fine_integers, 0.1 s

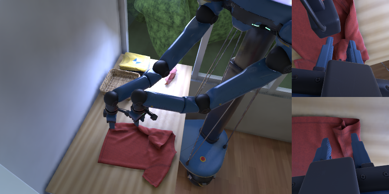R 690 -170 80, 5 -5 -100, -53 -85 2, 41. L 580 -57 158, -5 -8 -100, -97 -24 7, 29. Base. Camera 883 456 1036, -37 -55 -75, -85 52 3
69034,-17024,7955,29844,-8563,997,4124,57975,-5744,15823,24015,-18733,131,2888,0,0,0

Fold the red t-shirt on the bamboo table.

68960,-16928,7211,29842,-8571,996,4124,57977,-5738,15822,24014,-18733,131,2888,-2,-2,-3
